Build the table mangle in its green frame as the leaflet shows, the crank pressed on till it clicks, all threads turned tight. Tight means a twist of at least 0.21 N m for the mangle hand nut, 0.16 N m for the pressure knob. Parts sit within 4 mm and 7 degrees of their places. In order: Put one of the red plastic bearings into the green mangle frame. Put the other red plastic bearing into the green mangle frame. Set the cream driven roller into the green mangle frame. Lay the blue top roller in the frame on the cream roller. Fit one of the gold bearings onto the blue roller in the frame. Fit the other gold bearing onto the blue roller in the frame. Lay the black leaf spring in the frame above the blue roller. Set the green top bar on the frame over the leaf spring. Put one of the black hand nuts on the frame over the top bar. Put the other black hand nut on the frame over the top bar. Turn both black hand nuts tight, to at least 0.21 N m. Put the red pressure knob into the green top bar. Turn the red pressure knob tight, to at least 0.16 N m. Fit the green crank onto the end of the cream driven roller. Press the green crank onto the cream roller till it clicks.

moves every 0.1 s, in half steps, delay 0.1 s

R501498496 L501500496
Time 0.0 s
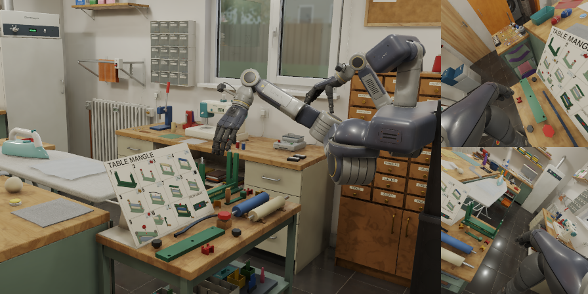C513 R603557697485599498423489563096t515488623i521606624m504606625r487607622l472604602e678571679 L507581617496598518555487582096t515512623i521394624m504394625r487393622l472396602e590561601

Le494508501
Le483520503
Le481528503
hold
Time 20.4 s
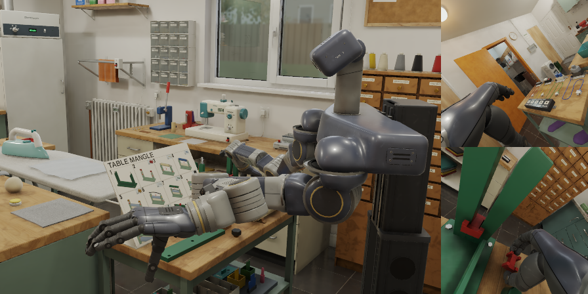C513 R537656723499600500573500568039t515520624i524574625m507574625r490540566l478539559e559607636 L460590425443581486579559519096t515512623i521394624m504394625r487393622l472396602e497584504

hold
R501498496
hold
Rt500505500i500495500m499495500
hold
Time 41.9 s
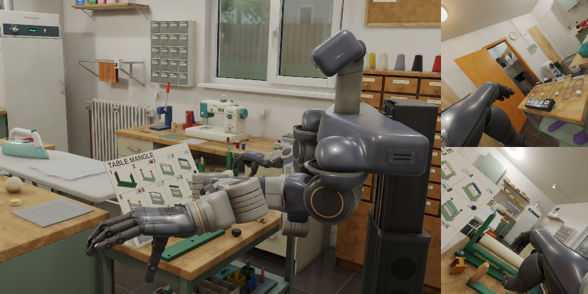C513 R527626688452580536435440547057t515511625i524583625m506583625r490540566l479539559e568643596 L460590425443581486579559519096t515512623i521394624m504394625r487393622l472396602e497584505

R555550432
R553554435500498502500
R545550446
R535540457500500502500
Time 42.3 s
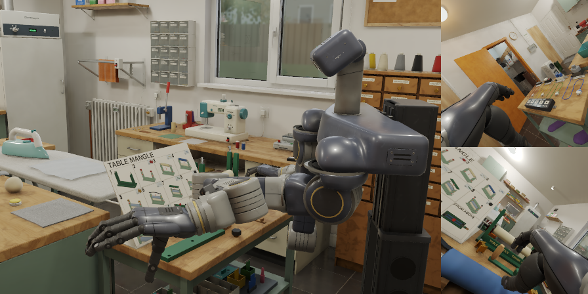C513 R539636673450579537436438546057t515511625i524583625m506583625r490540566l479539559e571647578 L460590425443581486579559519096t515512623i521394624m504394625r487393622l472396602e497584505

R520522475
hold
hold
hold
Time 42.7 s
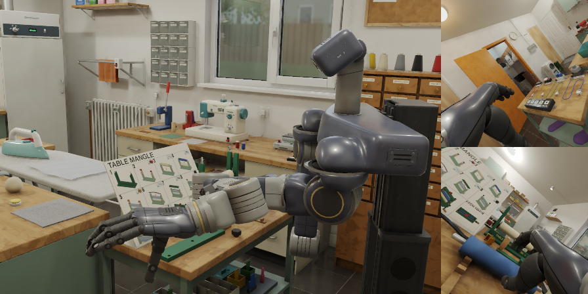C513 R544642667450578537437438546057t515511625i524583625m506583625r490540566l479539559e571647571 L460590425443581486579559519096t515512623i521394624m504394625r487393622l472396602e497584505

hold
hold
R502500500
R502502500
hold
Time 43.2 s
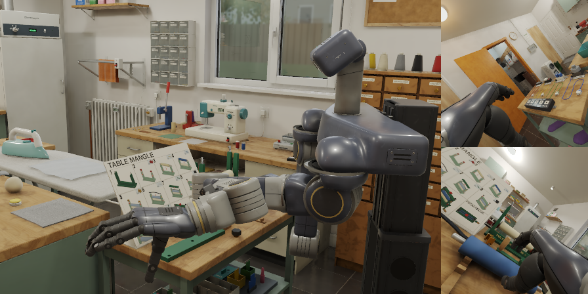C513 R544642667450578537437438546057t515511625i524583625m506583625r490540566l479539559e571647571 L460590425443581486579559519096t515512623i521394624m504394625r487393622l472396602e497584505

hold
hold
R486520510
R472540522500500498500
R470544522
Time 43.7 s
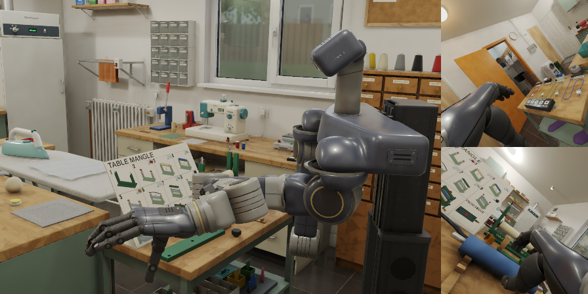C513 R543644668450578537437438547057t515511625i524583625m506583625r490540566l479539559e571647571 L460590425443581486579559519096t515512623i521394624m504394625r487393622l472396602e497584505

R477536517
R488522510
hold
Rt500497500
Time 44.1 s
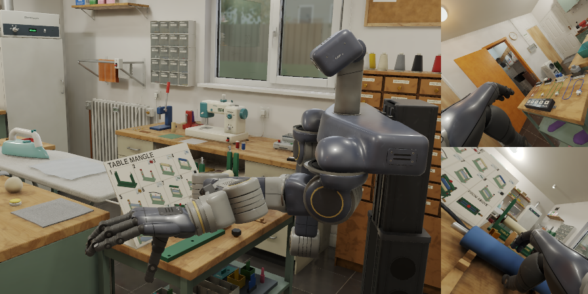C513 R537651672450579537436438546055t515513625i524583625m506583625r490540566l479539559e571647571 L460590425443581486579559519096t515512623i521394624m504394625r487393622l472396602e497584505

hold
Rt500502500i500496500m500496500
Rt500509500i500488500m500488500
Rt500506500i500492500m500491500
Rt500505499i499498500m500498499
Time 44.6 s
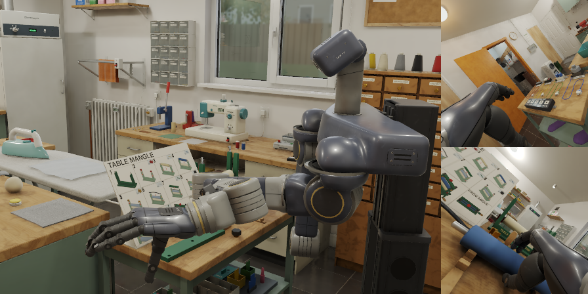C513 R537652672451579537436439547047t515517625i524578625m506579625r490540566l479539559e571647572 L460590425443581486579559519096t515512623i521394624m504394625r487393622l472396602e497584505

Rt501512497i499498499m500499498r500500497l500501498
Rt501521495i499493498m500494497l501500497
R502492500i499491499m500492498r500500497l501500497
R497464504t501521495i499488498m500488497r500500497l501501498
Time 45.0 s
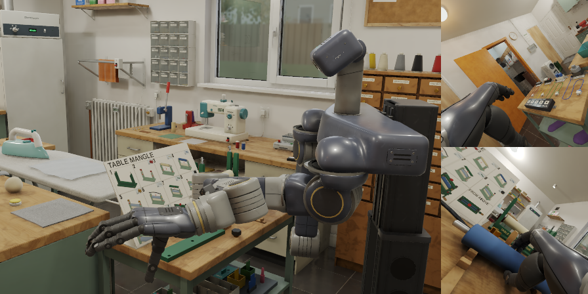C513 R537652672451579536436439547040t515521624i524576625m506576624r490540564l479539558e571647571 L460590425443581486579559519096t515512623i521394624m504394625r487393622l472396602e497584505

R493434509m500489498r500500497l501501498
R483418520t502523495r500500497l500500498
R475414532r500500497l500500498
R465414541t502524494l500500498
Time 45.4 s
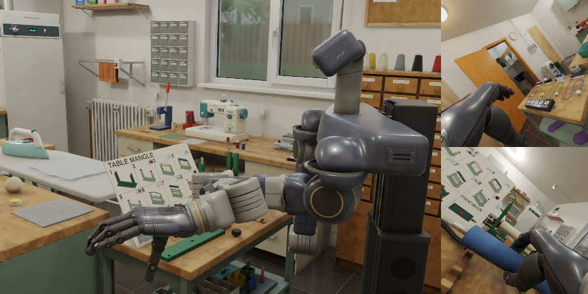C513 R535642675451579536436439547039t515519624i523574625m506574625r490540561l479540555e570647577 L460590425443581486579559519096t515512623i521394624m504394625r487393622l472396602e497584505

R462416547i499491499m499492498r500501497l500501498
R460418548e491478582
R458416550
R457414552r499501499l500501499
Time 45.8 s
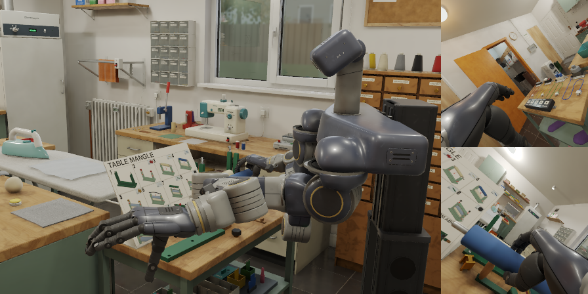C513 R526625686451579536436439546040t515519624i523574625m506574625r490541557l479540552e568643594 L460590425443581486579559519096t515512623i521394624m504394625r487393622l472396602e497584505

R455414552
R453416553
R451422557r500502499
R448438563
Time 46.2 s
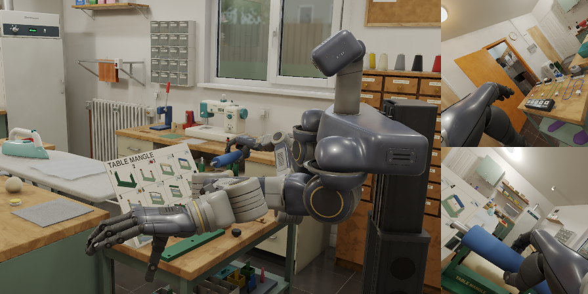C513 R516608698451579536436439547040t515519624i523574626m506574625r490542557l478541551e564634612 L460590425443581486579559519096t515512623i521394624m504394625r487393622l472396602e497584505

R445460566
R451494557
R465524541
R485524520
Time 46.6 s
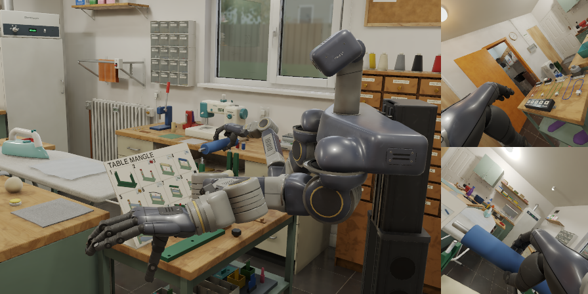C513 R504601712451579536436439547040t515519624i523574626m506574625r490543556l478541551e558623624 L460590425443581486579559519096t515512623i521394624m504394625r487393622l472396602e497584504

R499504504
hold
hold
R503494496
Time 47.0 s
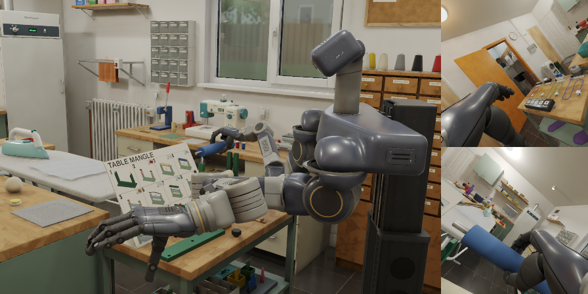C513 R501604715451579536436439547040t515519624i523574626m506574625r490543556l478541551e557623624 L460590425443581486579559519096t515512623i521394624m504394625r487393622l472396602e497584504

hold
hold
R503492496
hold
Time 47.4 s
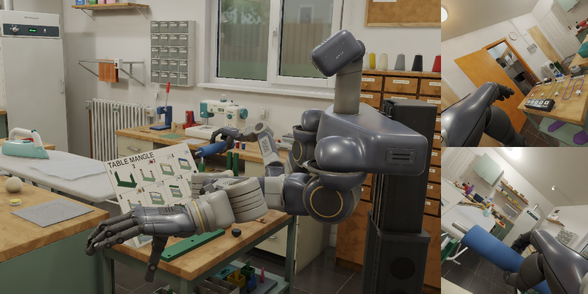C513 R501604715451579536436439547040t515519624i523574626m506574625r490543556l478541551e557623624 L460590425443581486579559519096t515512623i521394624m504394625r487393622l472396602e497584504

R503492494
hold
Rt501524494
R505508497
R505532495502498502500
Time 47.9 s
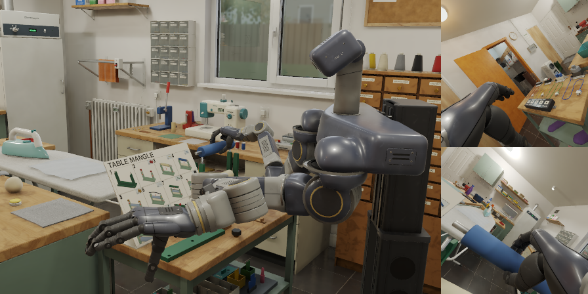C513 R501604715451579536436439547040t515519624i523574626m506574625r490543556l478541551e557623624 L460590425443581486579559519096t515512623i521394624m504394625r487393622l472396602e497584504

R505550495
R505556495
R503558496
R503562496
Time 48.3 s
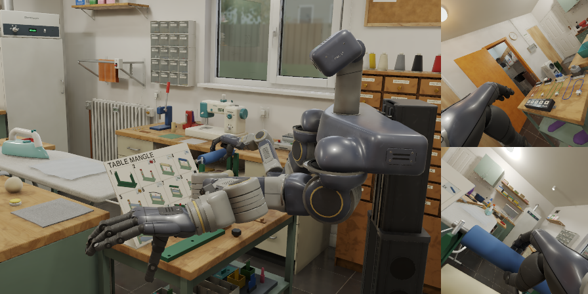C513 R501615714450578536436438546040t515519624i523574626m506574625r490543556l478541551e558627620 L460590425443581486579559519096t515512623i521394624m504394625r487393622l472396602e497584504

R503554496
R503540496
R503520496
R503506496
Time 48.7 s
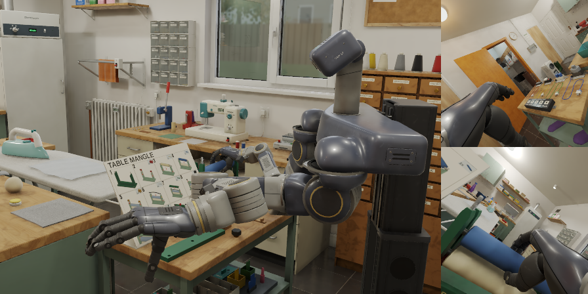C513 R501627715450578536436438546039t515519624i523574626m506574625r490543556l478541551e559631616 L460590425443581486579559519096t515512623i521394624m504394625r487393622l472396602e497584504

hold
hold
hold
hold
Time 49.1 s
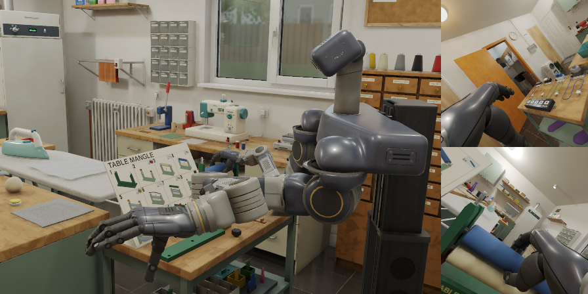C513 R501629715450578536437438546039t515519624i523574626m506574625r490543556l478541551e559631615 L460590425443581486579559519096t515512623i521394624m504394625r487393622l472396602e497584504

R503492494
hold
hold
hold
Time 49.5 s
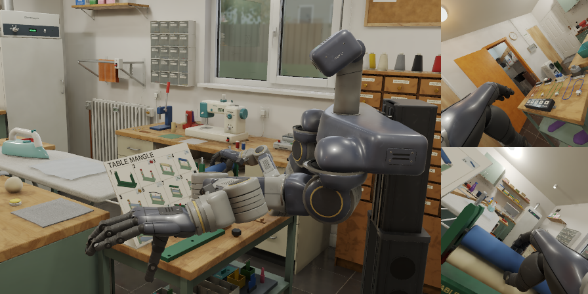C513 R501629714450578536436438546039t515519624i523574626m506574625r490543556l478541551e559631615 L460590425443581486579559519096t515512623i521394624m504394625r487393622l472396602e497584504

R502496498t500512498i500495499m500496499
Rt500499500i500499500m500499500
Rt500499500i500502500m500502500
Rt500498500i500503500m500503500
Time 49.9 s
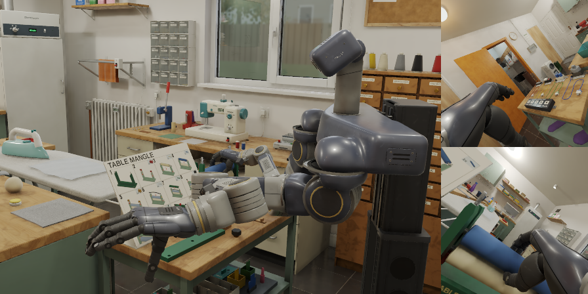C513 R501629715449578537437438546042t515517625i523574626m506574625r490543556l478541551e559631615 L460590425443581486579559519096t515512623i521394624m504394625r487393622l472396602e497584504

Rt500498500i500505500m500505500
R503500496t500493500i500507500m500507500r500499502l500499502
Rt500494500r500500504l500499504
Rt500497500r500499505l500499503
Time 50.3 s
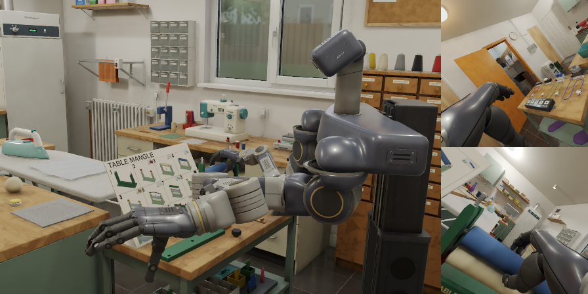C513 R502628714449578537437438546053t515513625i523580626m506581625r490543557l478541552e559631615 L460590425443581486579559519096t515512623i521394624m504394625r487393622l472396602e497584505

Rr500497505l501499505
Rr500497504
R507488493m501500500r500498503l501499504
R519472485r500500502l500500502
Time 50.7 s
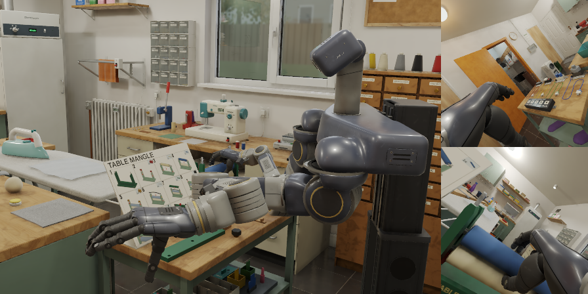C513 R502628714450578536436438546056t515511625i523582626m506582625r490540563l479540558e559631615 L460590425443581486579559519096t515512623i521394624m504394625r487393622l472396602e497584505

R530452478r500500502
R537436473l500500501
R539426472r500500501
R532424475
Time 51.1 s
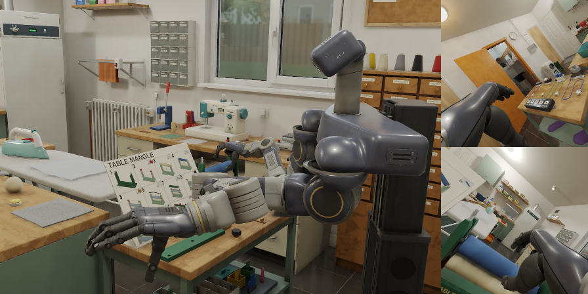C513 R508618710450578537437438546056t515511625i523582626m507582625r490540565l478539559e560631615 L460590425443581486579559519096t515512623i521394624m504394625r487393622l472396602e497584505

R523442483
R511470492
hold
hold
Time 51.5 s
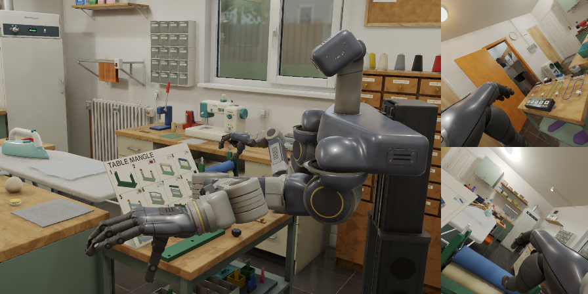C513 R512608707450578537436438546056t515511625i523582626m507582625r490540566l478539560e561630617 L460590425443581486579559519096t515512623i521394624m504394625r487393622l472396602e497584505

hold
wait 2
B498493494
B495481485
B492467474
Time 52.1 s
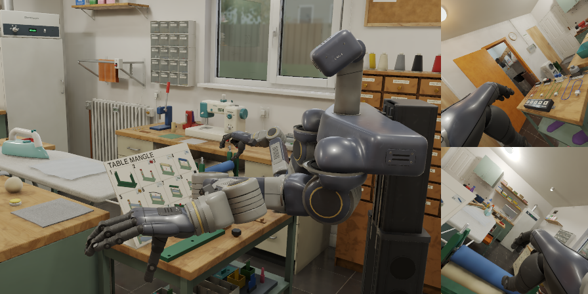C513 R514607709450578538437438546056t515511625i523582626m507582625r490540566l478539560e562630618 L459591427443581487579558518096t515512623i521394624m504394625r487393622l472396602e498584506

B489457466
B486450460
B485446457
B486447457
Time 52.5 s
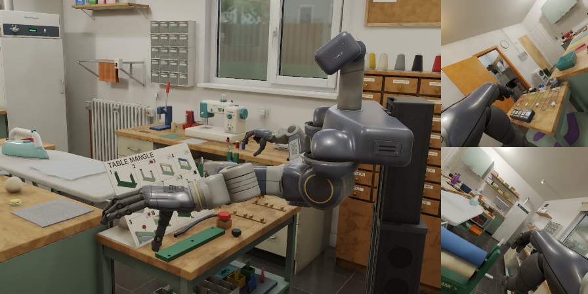C513 R543608735454578542442438553056t515511625i523582626m507582625r490540566l478539560e579630637 L459590461442581492580559509096t515512623i521394624m504394625r487393622l472396602e504584531

B487452461
B489459467
B491469475
B495482485
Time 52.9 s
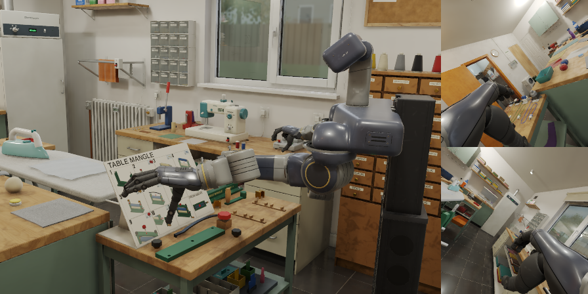C513 R577608758459578547449438559056t515511625i523582626m507582625r490540566l478539560e602630657 L462589495441581499581559500096t515512623i521394624m504394625r487393622l472396602e515584561

B498493493
B501491492
B501479483
B501465472
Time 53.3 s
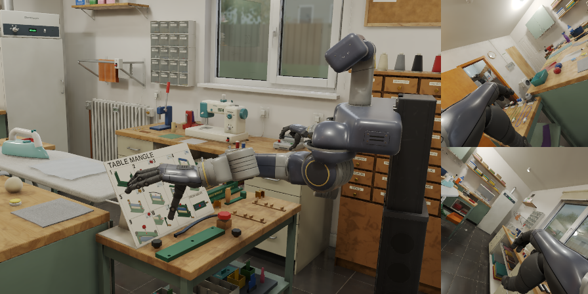C513 R584606761461578549450437560056t515511625i523582626m507582625r490540566l478539560e609630662 L461591502442581502581558499096t515512623i521394624m504394625r487393622l472396602e518584569

B500454464
B500447458
B499445456
B499446457
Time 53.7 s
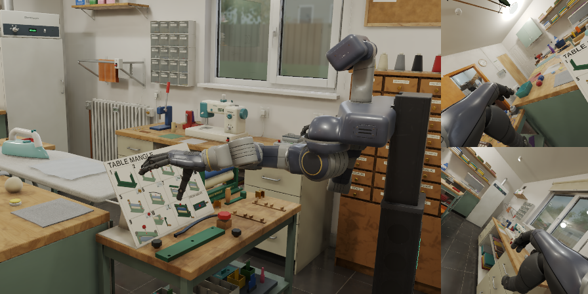C513 R617609784467578552458438566056t515511625i523582626m507582625r490540566l478539560e626630679 L465589541442581508580559488096t515512623i521394624m504394625r487393622l472396602e527584596

B500451460
B500459466
B500469474
B500481484
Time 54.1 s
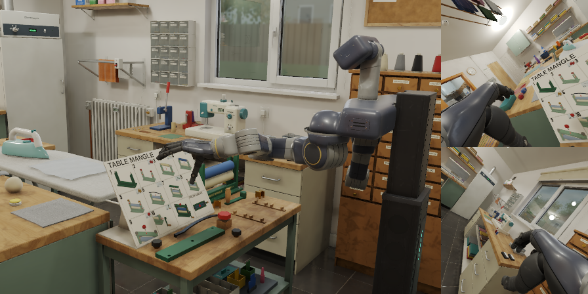C513 R650609800472578556466438570056t515511625i523582626m507582625r490540566l478539560e649630696 L472590575443581514578559480096t515512623i521394624m504394625r487393622l472396602e540584625

B501492493
B502492493
B506481484
B509466472
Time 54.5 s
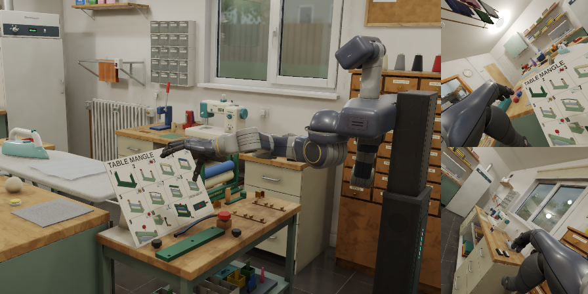C513 R658607801475578557467437571056t515511625i523582626m507582625r490540566l478539560e656630700 L472591583444581516578559478096t515512623i521394624m504394625r487393622l472396602e544584633

B512455463
B514447458
B514445455
B513446456
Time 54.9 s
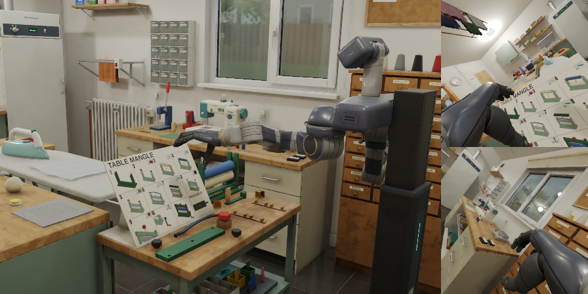C513 R690609818481578559476438575056t515511625i523582626m507582625r490540566l478539560e673630714 L481590622446581522574559468096t515512623i521394624m504394625r487393622l472396602e556584659

B512452460
B511460467
B508470475
B505482485
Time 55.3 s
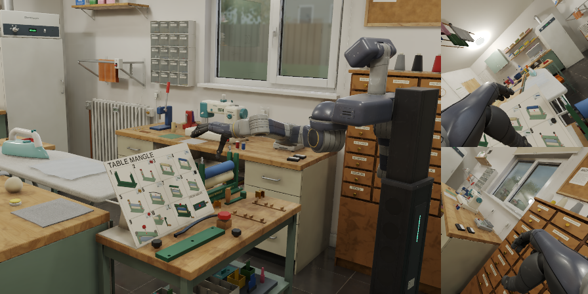C513 R723608828488578561485438577056t515511625i523582626m507582625r490540566l478539560e695630728 L493590657448581528570559460096t515512623i521394624m504394625r487393622l472396602e572584687

hold
hold
hold
hold
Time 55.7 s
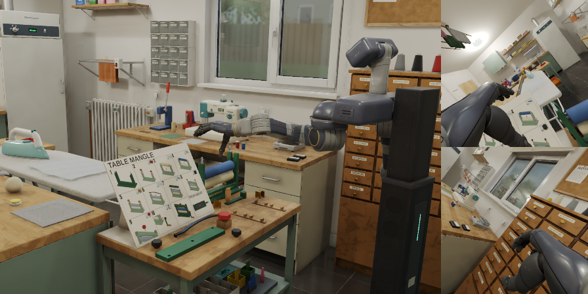C513 R726607828489578561486438577056t515511625i523582626m507582625r490540566l478539560e700630730 L494590661449581529570559459096t515512623i521394624m504394625r487393622l472396602e575584693

hold
hold
hold
hold
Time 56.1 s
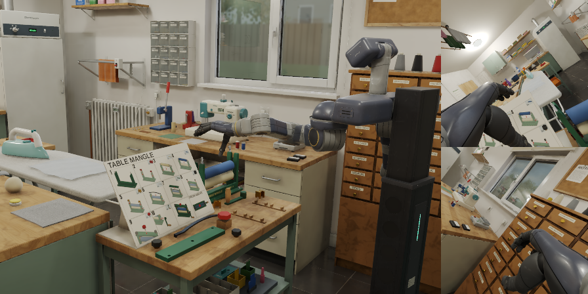C513 R727608829489578561486438577056t515511625i523582626m507582625r490540566l478539560e700630730 L494590662449581529570559459096t515512623i521394624m504394625r487393622l472396602e576584693

hold
hold
hold
Li501500500r500505501
